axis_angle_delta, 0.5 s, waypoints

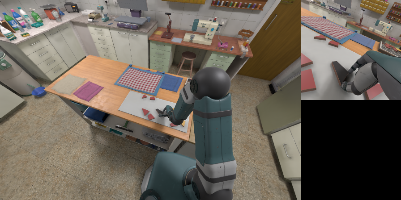R 447 242 23, 1 38 -93, 100 4 3, 16, tips 15 25 124, 15 69 125, 6 43 74. Base. Head 19 53. Camera 10 198 772, 57 20 -80, 33 -94 0

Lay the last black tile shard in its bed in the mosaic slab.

position: -0.1 0.1 1.0; rotation: 0.71 0.03 -0.71 3.5; gripper: 1.6; thumb: 0.0 0.0 0.0; index: 0.0 0.0 0.0; middle: 0.0 0.0 0.0
base: 0.0 0.0 0.0
